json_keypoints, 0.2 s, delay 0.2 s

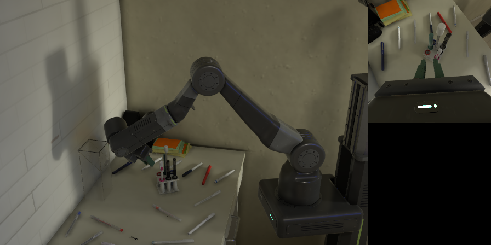R 581 -182 142, -47 -38 -80, -68 73 6, 19. Base. Camera 630 1256 977, -12 -90 -43, -99 13 -1
{"arm": {"points": [637.2, -136.7, 237.4, 593.9, -196.2, 140.6, 567.2, -167.5, 142.9]}, "base": [0.0, 0.0, 0.000]}

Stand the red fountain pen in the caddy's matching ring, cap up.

{"arm": {"points": [564.8, -256.9, 283.6, 552.8, -279.9, 163.7, 511.7, -250.8, 173.2]}, "base": [0.0, 0.2, 0.000]}
